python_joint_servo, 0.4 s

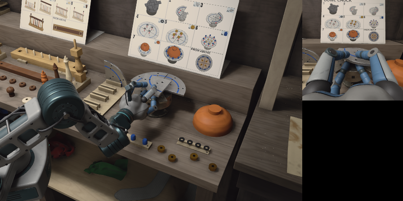R joints 102 -112 57 99 -61 -48 81, 561 160 130, 69 73 1, 53 -49 -70, 30, tips 0 -25 157, 25 0 158, 0 25 157, -25 0 157. Torso joints 575. Base. Camera 307 -744 786, 22 77 -60, 96 -28 0
arm.servo_j([1.779, -1.962, 0.993, 1.724, -1.070, -0.832, 1.414])
arm.gripper.move(0.030)
arm.move_thumb(0.000, -0.025, 0.157)
arm.move_index(0.025, 0.000, 0.158)
arm.move_middle(0.000, 0.025, 0.157)
arm.move_ring(-0.025, 0.000, 0.157)
torso.move(0.575)
base.move(0.000, 0.000, 0.000)

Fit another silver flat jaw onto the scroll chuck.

arm.servo_j([1.886, -1.982, 0.995, 1.778, -1.192, -0.784, 1.291])
arm.gripper.move(0.029)
arm.move_thumb(0.000, -0.024, 0.157)
arm.move_index(0.024, 0.000, 0.158)
arm.move_middle(0.000, 0.024, 0.157)
arm.move_ring(-0.024, 0.000, 0.157)
